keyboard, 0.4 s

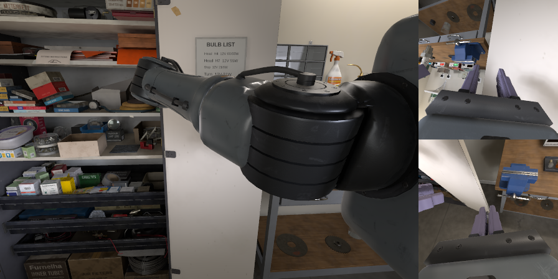R 381 317 744, -29 71 64, 91 0 42, 10. L 217 327 759, 26 67 70, -94 0 35, 40. Base. Camera 434, 0 30 95, 100 -1 0

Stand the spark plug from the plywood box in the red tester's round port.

R> x10 B -11 -72 0.0
